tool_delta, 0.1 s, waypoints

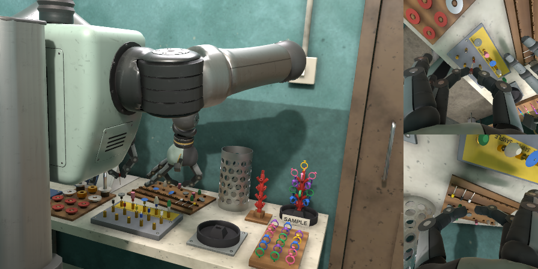R -44 420 1126, -3 97 23, -100 -4 4, 12, tips 0 -16 129, 23 99 132, 0 14 131, -23 102 129. L -218 360 1048, 1 100 1, 91 -1 42, 2, tips 0 12 145, 23 -77 145, 0 -8 146, -23 -78 145. Base. Camera 500, 1 22 98, 100 -5 0

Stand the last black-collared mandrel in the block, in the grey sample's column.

R496488518504513530501t500500500i500503497m500499500r500500501 L461488536510499487498t500492497m500513494r500500500 B500501500
